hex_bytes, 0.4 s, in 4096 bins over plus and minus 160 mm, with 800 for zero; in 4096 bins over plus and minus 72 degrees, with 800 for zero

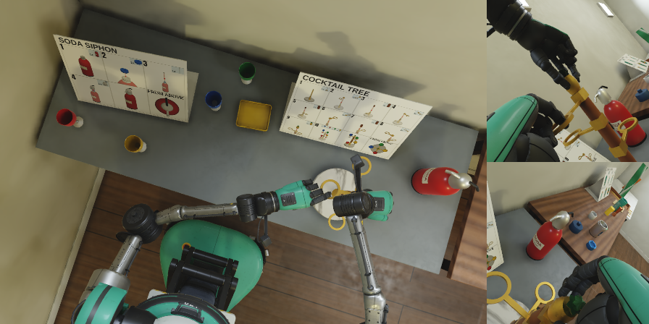R 352 1052 -35, -1 100 1, 100 1 -6, 27, tips 14 25 124, 24 67 125, 6 67 125, -10 40 59, -22 40 53. L 227 1128 -34, 69 71 15, -69 71 -16, 40, tips 15 -9 124, 15 -84 125, 7 -44 74, -10 -40 66, -21 -39 59. Base. Camera 1414, 1 100 6, 100 -1 0

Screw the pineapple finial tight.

80A80680080680029A9868017AB8018028598007FF85F8038027F581E7FE7F6821800800800800800800967800800800800800800800800800800800800800800800800800800
